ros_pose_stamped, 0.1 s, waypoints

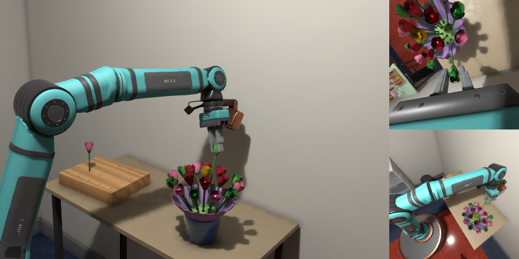R 658 -384 252, -25 -27 -93, 54 76 -36, 25. Base. Camera -539 -761 735, 88 34 -32, 38 -93 6
pose: {position: {x: 0.6579, y: -0.3837, z: 0.2525}, orientation: {x: -0.304, y: -0.934, z: 0.169, w: 0.081}}
gripper: {position: 0.0252}
base: {forward: 0.0000, left: 0.0000, turn_left: 0.000}

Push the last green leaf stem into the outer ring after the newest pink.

pose: {position: {x: 0.6452, y: -0.3838, z: 0.2309}, orientation: {x: -0.304, y: -0.934, z: 0.167, w: 0.080}}
gripper: {position: 0.0234}
base: {forward: -0.0002, left: -0.0008, turn_left: 0.000}
